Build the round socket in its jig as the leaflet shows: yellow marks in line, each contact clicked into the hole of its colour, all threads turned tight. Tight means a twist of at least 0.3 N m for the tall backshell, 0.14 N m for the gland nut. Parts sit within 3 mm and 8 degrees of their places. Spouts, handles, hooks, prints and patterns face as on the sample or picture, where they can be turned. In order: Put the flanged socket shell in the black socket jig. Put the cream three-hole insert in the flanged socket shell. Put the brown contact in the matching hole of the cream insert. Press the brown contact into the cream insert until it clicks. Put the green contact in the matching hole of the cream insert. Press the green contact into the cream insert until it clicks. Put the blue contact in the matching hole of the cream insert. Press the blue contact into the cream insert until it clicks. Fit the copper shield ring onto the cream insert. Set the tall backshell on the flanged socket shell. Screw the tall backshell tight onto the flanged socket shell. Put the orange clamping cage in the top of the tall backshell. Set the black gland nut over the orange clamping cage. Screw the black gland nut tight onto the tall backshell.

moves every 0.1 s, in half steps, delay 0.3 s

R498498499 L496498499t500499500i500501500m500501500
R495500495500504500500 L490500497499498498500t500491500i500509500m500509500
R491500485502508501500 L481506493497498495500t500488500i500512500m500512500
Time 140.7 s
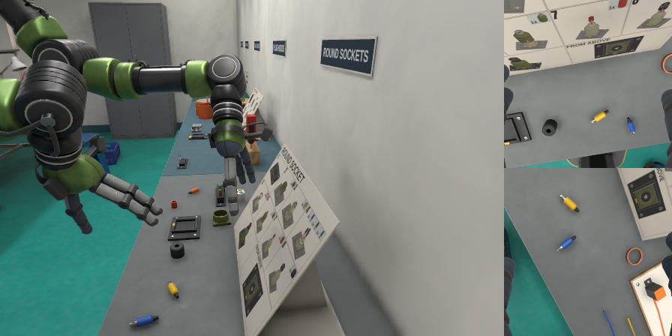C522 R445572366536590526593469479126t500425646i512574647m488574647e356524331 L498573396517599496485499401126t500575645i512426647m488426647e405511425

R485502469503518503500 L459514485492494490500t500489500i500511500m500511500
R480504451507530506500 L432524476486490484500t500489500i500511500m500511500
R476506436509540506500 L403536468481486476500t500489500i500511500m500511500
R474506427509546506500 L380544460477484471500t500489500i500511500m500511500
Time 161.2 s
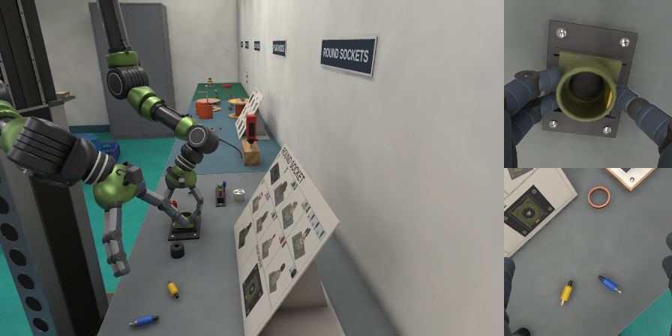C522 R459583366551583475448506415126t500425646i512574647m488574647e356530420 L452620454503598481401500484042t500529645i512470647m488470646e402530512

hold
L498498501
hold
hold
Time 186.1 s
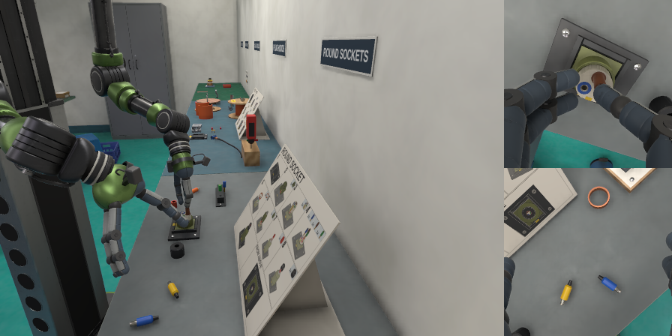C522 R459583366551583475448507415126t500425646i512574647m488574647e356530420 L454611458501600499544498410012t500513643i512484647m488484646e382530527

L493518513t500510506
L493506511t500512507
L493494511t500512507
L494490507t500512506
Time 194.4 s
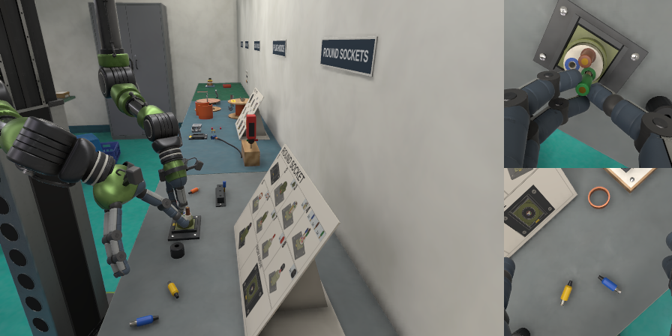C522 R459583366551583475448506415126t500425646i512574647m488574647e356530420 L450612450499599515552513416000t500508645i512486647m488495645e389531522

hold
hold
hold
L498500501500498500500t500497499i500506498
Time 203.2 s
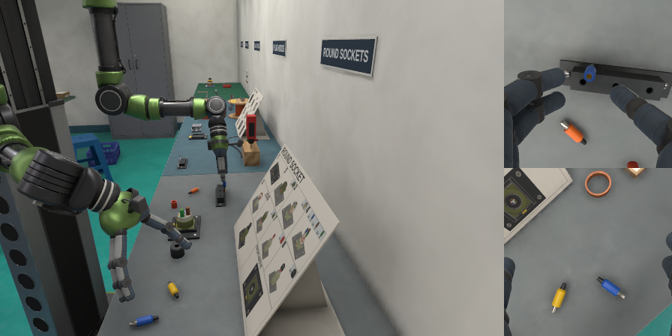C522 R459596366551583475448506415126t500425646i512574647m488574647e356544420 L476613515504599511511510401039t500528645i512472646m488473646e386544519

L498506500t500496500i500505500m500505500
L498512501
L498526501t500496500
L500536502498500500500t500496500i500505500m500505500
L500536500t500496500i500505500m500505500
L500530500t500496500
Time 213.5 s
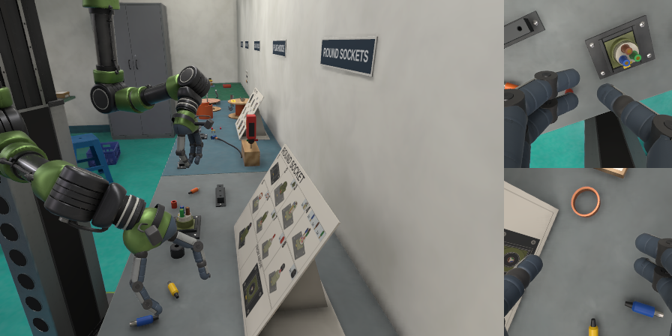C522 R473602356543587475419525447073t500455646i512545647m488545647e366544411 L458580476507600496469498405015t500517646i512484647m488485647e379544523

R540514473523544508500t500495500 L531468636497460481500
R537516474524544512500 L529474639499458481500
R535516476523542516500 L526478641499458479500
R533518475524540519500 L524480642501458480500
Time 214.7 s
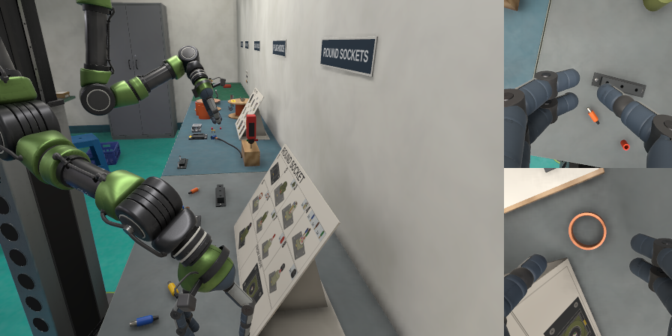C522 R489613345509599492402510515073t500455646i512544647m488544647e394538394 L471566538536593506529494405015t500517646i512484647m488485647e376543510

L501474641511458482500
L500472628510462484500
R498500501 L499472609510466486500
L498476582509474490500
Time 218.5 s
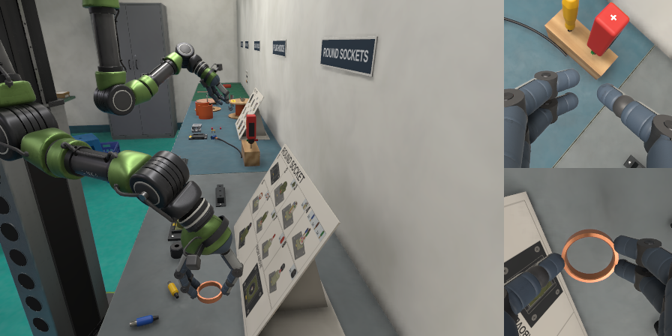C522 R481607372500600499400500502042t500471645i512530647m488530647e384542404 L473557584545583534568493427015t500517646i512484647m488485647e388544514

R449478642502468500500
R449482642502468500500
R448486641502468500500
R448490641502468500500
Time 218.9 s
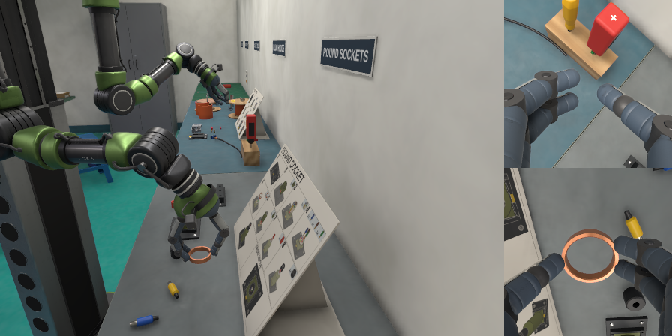C522 R474603394500600499401500484042t500471645i512530647m488530647e372544410 L473557584545583534568493427015t500517646i512484647m488485647e388544514

R448494641502468500500
R449498642502468500500
R449500642502468500500
R449506642502468500500
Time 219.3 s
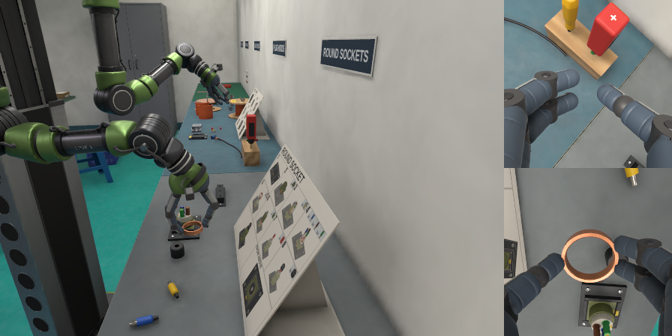C522 R466601417500600499406500467042t500471645i512530647m488530647e362544412 L473558584545583534568493427015t500517646i512484647m488485647e388544514

R449512638502470500500
R453520626502472500500
R460526608502476500500
R472530577502482500500
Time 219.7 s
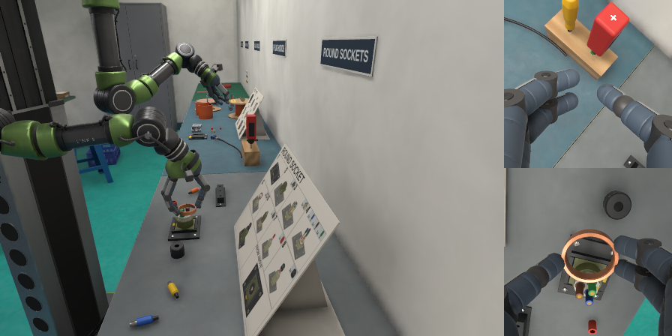C522 R459602437500600499412500453042t500471645i512530647m488530647e359544411 L473558584545583534568493427015t500517646i512484647m488485647e388544514

R482530547
R490522522
hold
hold
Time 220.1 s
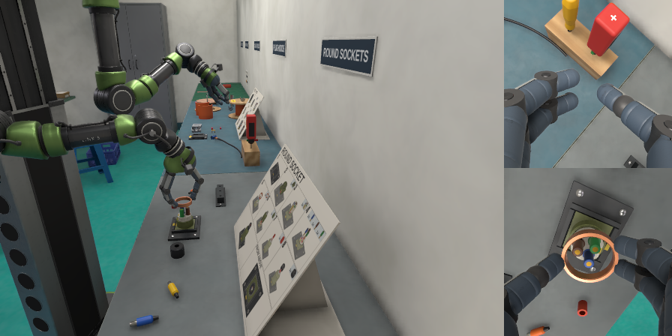C522 R453606454500600499419499442042t500471645i512530647m488530647e360544409 L473558584545583534568493427015t500517646i512484647m488485647e388544514

hold
hold
hold
hold
hold
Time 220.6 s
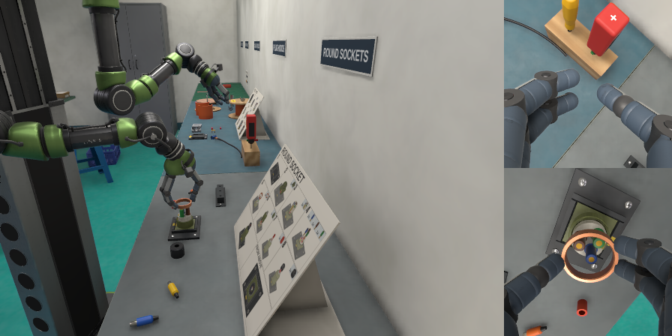C522 R452608455500600500419500441042t500471645i512530647m488530647e360544409 L473558584545583534568493427015t500517646i512484647m488485647e388544514

R499500498
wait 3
R496508499
R496520499500500498500
R496534499
R498542500
R498540500
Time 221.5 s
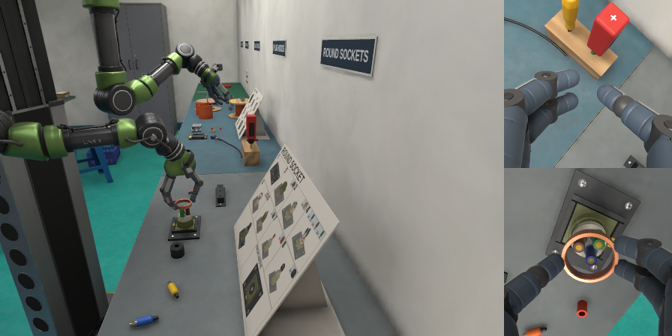C522 R452609455500600500419500441042t500471645i512530647m488530647e360544409 L473558584545583534568493427015t500517646i512484647m488485647e388544514

R498534500
R498528500
R498522500
R498514500
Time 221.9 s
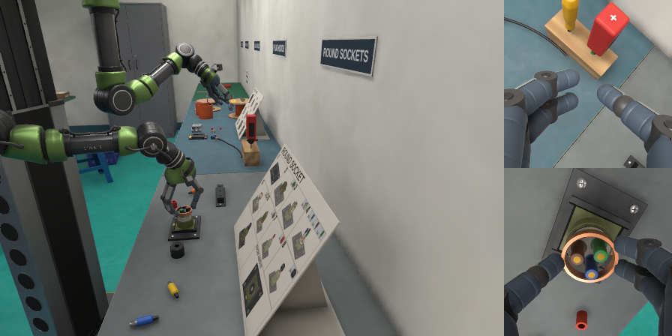C522 R452616455500600500419500441042t500471645i512530647m488530647e360544410 L473558584545583534568493427015t500517646i512484647m488485647e388544514

hold
hold
hold
hold
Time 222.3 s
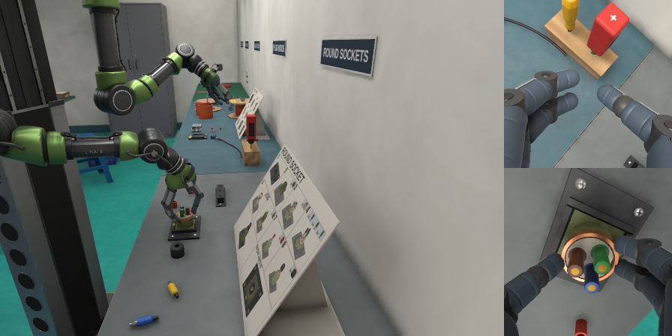C522 R452619455500600500419500441042t500471645i512530647m488530647e361544410 L473558584545583534568493427015t500517646i512484647m488485647e388544514

R498500500500498500500t500504499i500496499m500496499 L504502491500498500500t500508500i500492500m500492500
R498500500500496500500t500499500i500499500m500499500 L511508480500498502500t500516500i500484500m500484500
Rt500498500i500502500m500502500 L527518459498498501500t500523500i500477500m500476500
R499498498t500498500i500503500m500503500 L542528441495498503500t500526500i500473500m500473500
Rt500497500i500504500m500504500 L560532418490500498500t500523499i500477499m500477499
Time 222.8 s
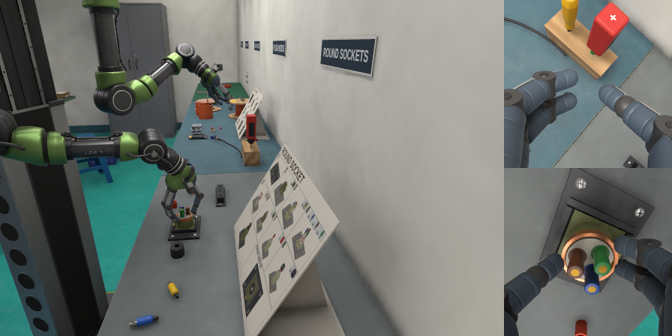C522 R452619455500600500419500441043t500470645i512530647m488530647e361544410 L474558584545583534569493428023t500521646i512481647m488481647e388544514

R499496498t500494500i500506500m500506500 L572534403485502492500m500485499
R498488500t500494500 L579534392481506487500
R498478500 L580532388477508484500t500502500m500497500
R498458500 L582528389475510483500
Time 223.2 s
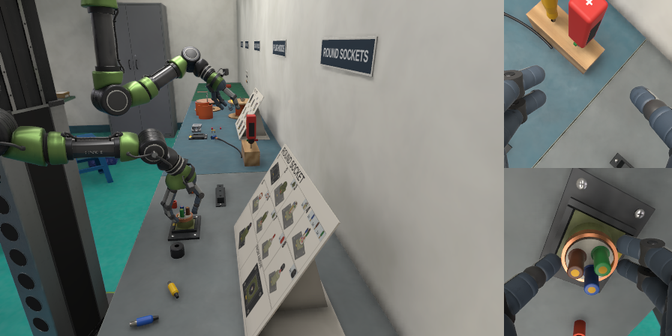C522 R452619455500600500420500440051t500466645i512534647m488534647e361544410 L483563572544584531569490428083t500551645i512451647m488451647e385544513

R497440497498498500500 L582526387473510483500
R497416487497498497500 L584526387474506487500
R499402471495496497500 L585526385475502492500
R502398445494494492500 L587528386479498501500
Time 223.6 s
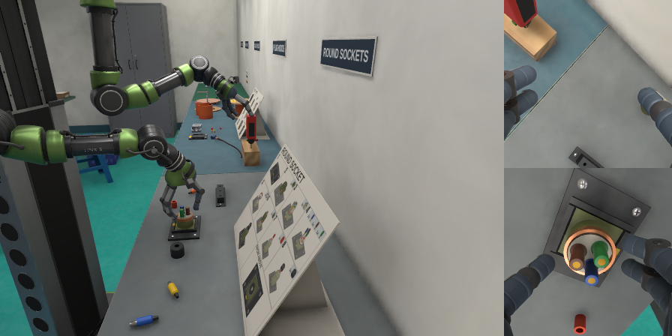C522 R452615455500600500420500440058t500462645i512537647m488537647e361544410 L495568557551584520565478428088t500553645i512448646m488448646e383544514

R504406419490490489500 L587530386483494510500
R504424394485488486500 L586534388488490522500
R504442377484486483500 L581538393494486532500
R504460369482486481500 L575544401498484539500
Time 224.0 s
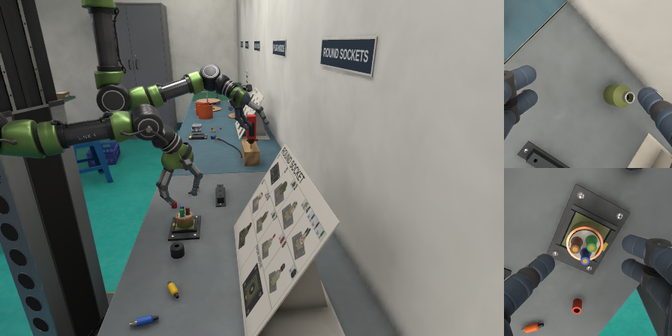C522 R453600449503600497422501438058t500462645i512537647m488537647e357544409 L509572539553584509564467431088t500553645i512448646m488448646e386544517

R505472365483486479500 L567546414502482542500
R506480363481484479500 L559552424505482545500
R506486361481484477500 L552558433507484545500
R506490361481484477500 L546570441509486546500
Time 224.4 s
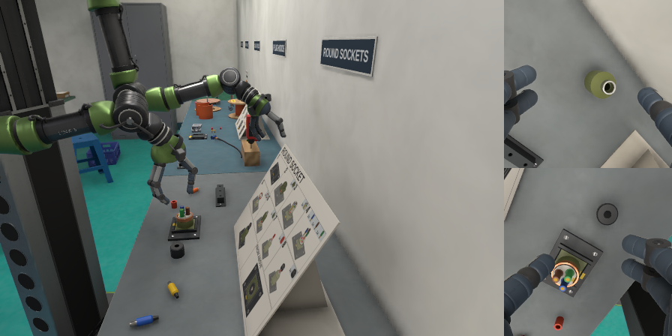C522 R454591430513599490427503432058t500462645i512537647m488537647e350543409 L521579522537592510574477437088t500553645i512448646m488448646e400544520

R504494361483484477500 L539582450510488544500
R506494361483484477500 L531590460510490535500
R507494359483484477500 L520590472508494527500
R506492361483484477500 L508576484
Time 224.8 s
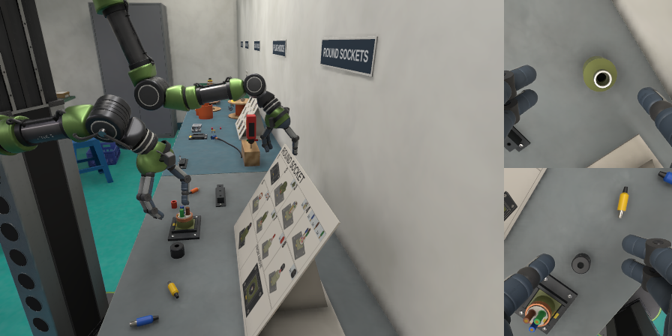C522 R456589408526595483433505426058t500462645i512537647m488537647e344542413 L530590512512598516582499443088t500553645i512448646m488448646e420540518

R506488363483484477500 L502556492
R505484375485484478500 L499532498500500502500
R503484391488486481500
R502484418491490485500 L498504500
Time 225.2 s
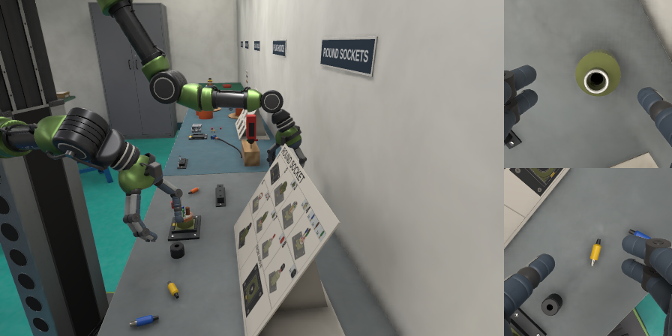C522 R458588386539589478441506420058t500462645i512537647m488537647e346542420 L533604507497598520583514447088t500553645i512448646m488448646e434534515

R500488444494494490500
R500490469
hold
hold
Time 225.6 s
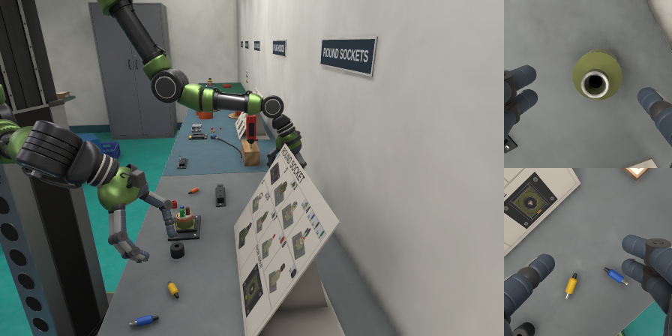C522 R459586369550583476448507415058t500462645i512537647m488537647e353543421 L533607507496598520583514447088t500553645i512448646m488448646e436533514

hold
L500506500t500495500i500505500m500505500
L500516500
L502534499t500495500i500506500m500505500
L502550499t500495500i500506500m500505500
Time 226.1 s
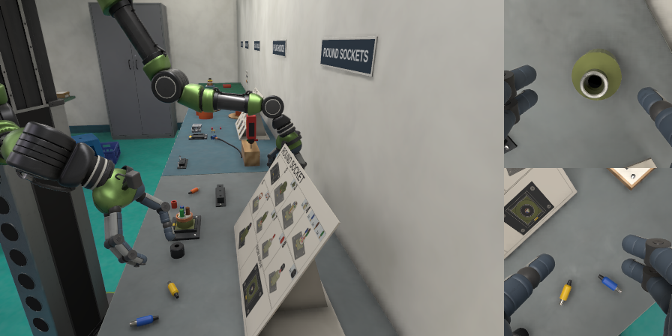C522 R459585366551582476448507415058t500462645i512537647m488537647e355543420 L533607507496598520583514446088t500553645i512448646m488448646e436533514

L504560499t500495500i500505500m500505500
L502564499t500495500i500505500m500505500
L500554498t500495500i500505500m500505500
L498540500t500495500i500505500m500505500
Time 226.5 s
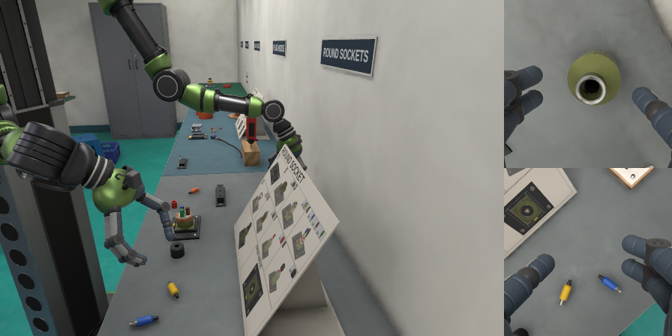C522 R459585366551582476448507415058t500462645i512537647m488537647e355543420 L534611507496598520583514446077t500548645i512454646m488453646e438532514

Lt500495500i500505500m500505500
Lt500495500i500505500m500505500
Lt500495500i500505500m500505500
Lt500495500i500505500m500505500
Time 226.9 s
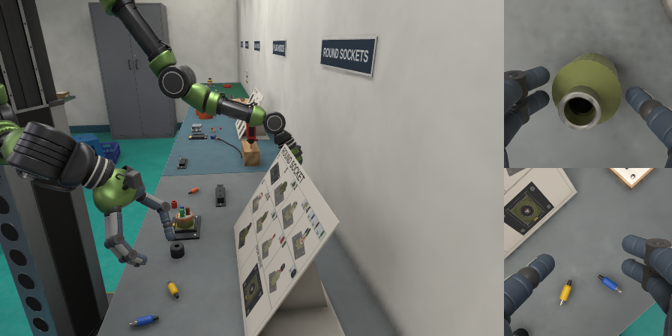C522 R459585366551582476448507415058t500462645i512537647m488537647e355543420 L534621507496598520583514447065t500541645i512460646m488459646e442529514

Lt500495500i500505500m500505500
Lt500500501i500499500m500505500
Lt500495499i500504499m500503499
Lt500485496i500511498m500510498
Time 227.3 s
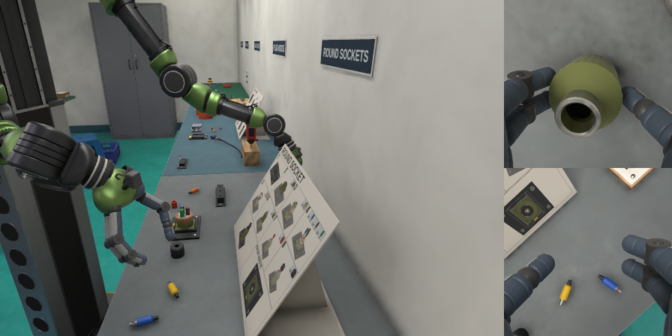C522 R459585366551582476448507415058t500462645i512537647m488537647e355543420 L534622507496598520583514446054t500536646i512465647m488465646e443529514

L498490500t500476493i500518497m500516497
L496476499t500476493i500519496m500518496
L494452499t500476493i500520496m500520496
L489430493
L474408481500502500500
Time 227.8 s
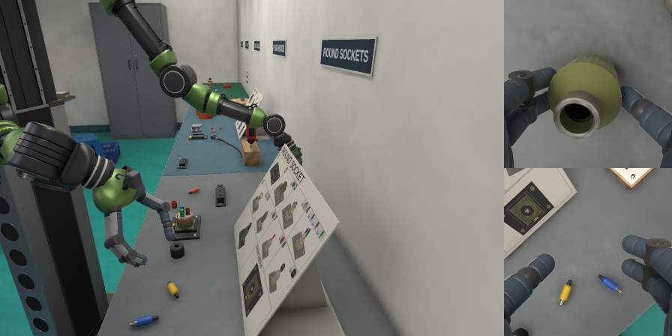C522 R459585366551582476448507415058t500462645i512537647m488537647e355543420 L534621507496598520583514446050t500533645i512466646m488466646e443529514

L455400466500506500500
L432408450500508500500
L414426439500510500500
L413442437500510502500
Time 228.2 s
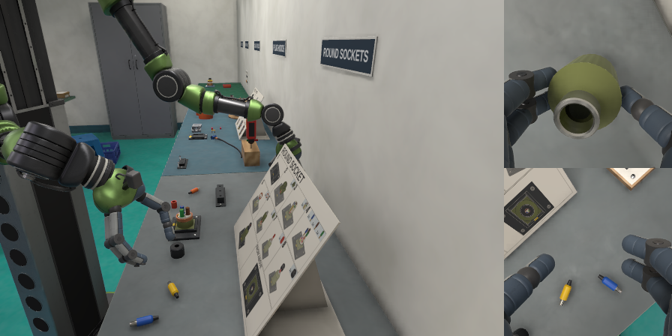C522 R459585367551582476448507415058t500462645i512537647m488537647e355543420 L531609504497598519583514445050t500533645i512466646m488466646e434534514

L422452443500508502500
L442462459500506500500
L460472471500504500500
L477482486
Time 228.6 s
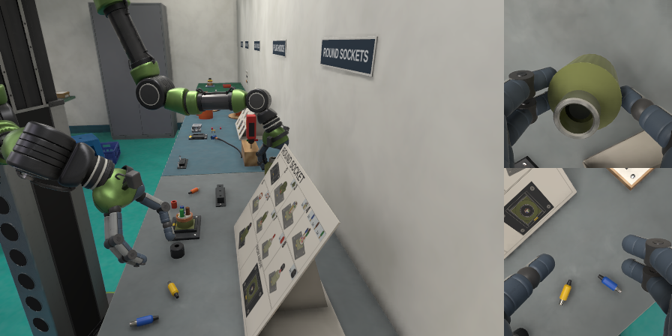C522 R459585366551582476448507415058t500462645i512537647m488537647e355543420 L520599496498598520580514442050t500533645i512466646m488466646e424539513

hold
hold
hold
hold
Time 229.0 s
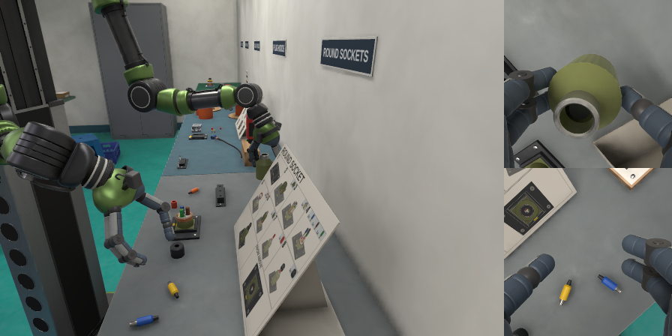C522 R459585366551582476448507415058t500462645i512537647m488537647e355543420 L514595491498598520579514440050t500533645i512466646m488466646e417541512

B498498502
B492491509
B484482518
R493498496 B476472527
B470463535
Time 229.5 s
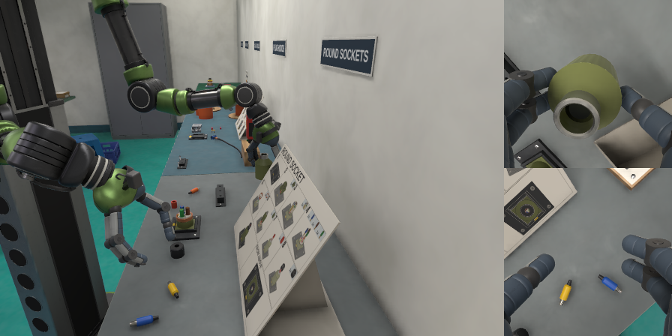C522 R459585367551583476449507414058t500462645i512537647m488537647e355543420 L513595491498598520579514440050t500533645i512466646m488466646e417541512

L492492493 B464456542
B460451547
B458449549
B459449550
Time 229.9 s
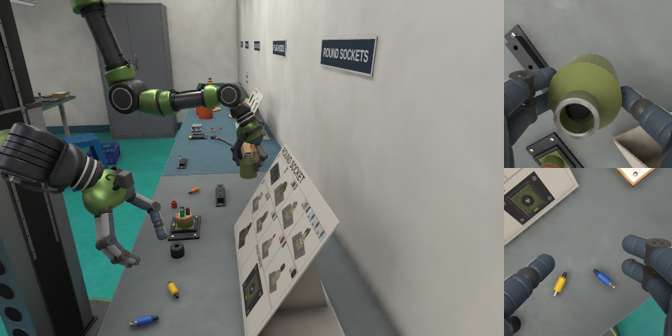C522 R453585365553582481458507410058t500462645i512537647m488537647e344543408 L494595495496598519585514448050t500533645i512466646m488466646e395541506

B460451548
B463454545
B467459539
B473467532
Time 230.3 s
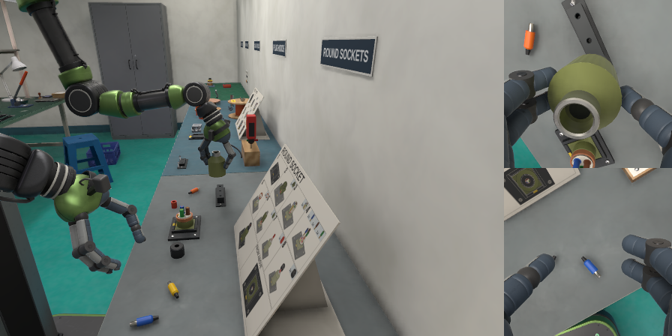C522 R446585363555582488470507405058t500462645i512537647m488537647e334543394 L470594497494598519590514460050t500533645i512466646m488466646e375541497

B480476524
B488486515
hold
hold
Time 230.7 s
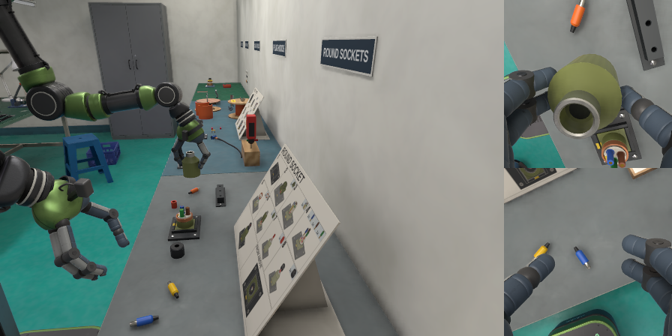C522 R441585359556582495481507402058t500462645i512537647m488537647e325544375 L449594495492598518595514470050t500533645i512466646m488466646e352541483

hold
hold
hold
hold
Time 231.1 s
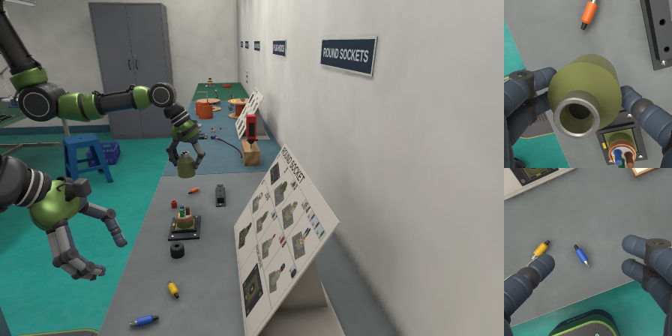C522 R441585360556582495482507402058t500462645i512537647m488537647e325544374 L448595496491598518595514471050t500533645i512466646m488466646e350541482

hold
hold
hold
L501500491500502500500
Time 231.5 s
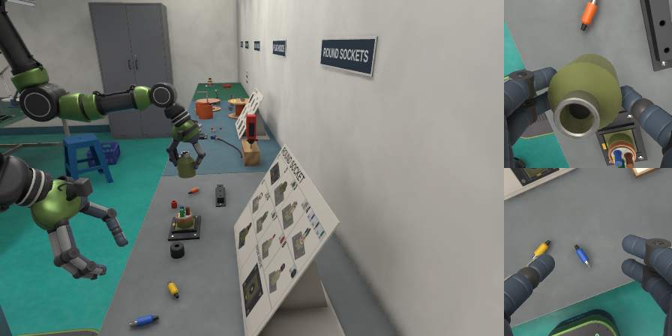C522 R441585360556582495482507402058t500462645i512537647m488537647e324543374 L448595496491598518595514471050t500533645i512466646m488466646e350541482

L500500476500504500500
L502500448500510500500
L504500420500514500500
L508498394500520500500
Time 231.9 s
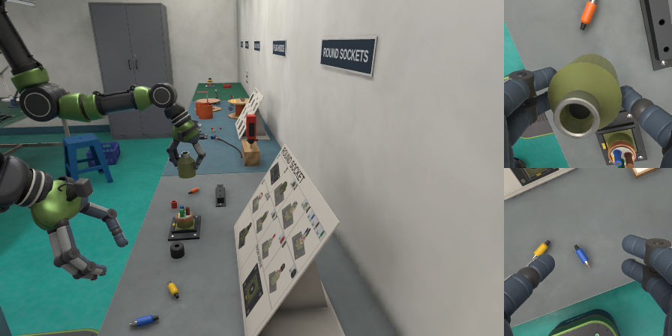C522 R441585360556583495482507402058t500462645i512537647m488537647e325544374 L448595495491598518595514471050t500533645i512466646m488466646e350541482

L512498374500524500500
L513500363498526499500
L512504360497526500500
L512514372497522500500
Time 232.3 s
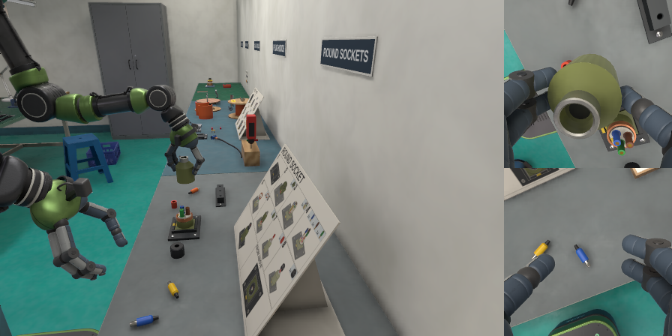C522 R441585360556582495482507402058t500462645i512537647m488537647e324543374 L449595483492598519592514463050t500533645i512466646m488466646e351541480

L509522392498520499500
L506530429
L501530460498508499500
L499520484
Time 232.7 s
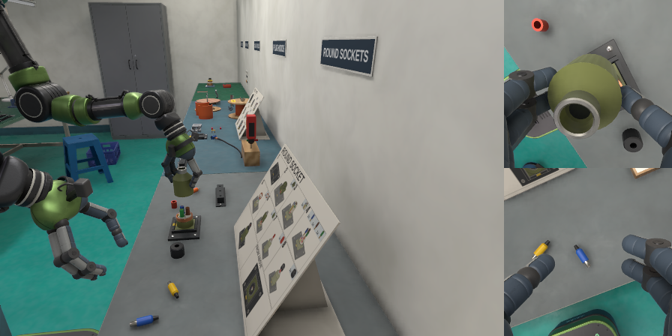C522 R441585360556582495482507402058t500462645i512537647m488537647e325544374 L452597462495598519586514451050t500533645i512466646m488466646e354539475

hold
hold
L497500500
hold
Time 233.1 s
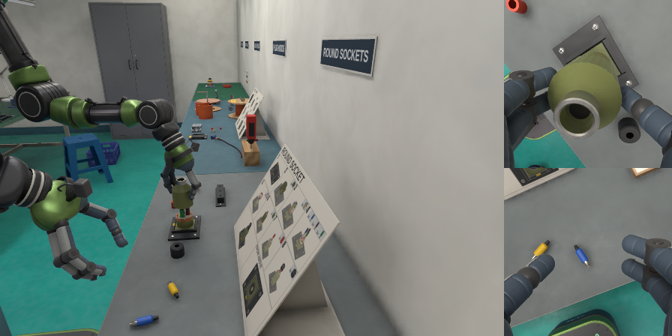C522 R441585360556582495482507402058t500462645i512537647m488537647e325544374 L453601454496598519584514447050t500533645i512466646m488466646e356539472

hold
L498506499502500501500
L498516499
L498532499
L499544502
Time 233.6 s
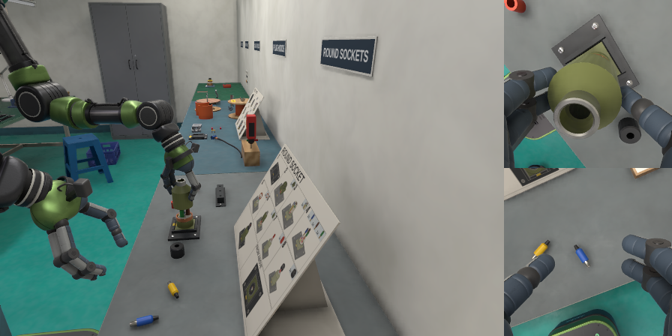C522 R441585360556582495482507402058t500462645i512537647m488537647e325543374 L452602454496598519584514447050t500533645i512466646m488466646e356539472

L499546502
L499540502
L497532500
L497526500
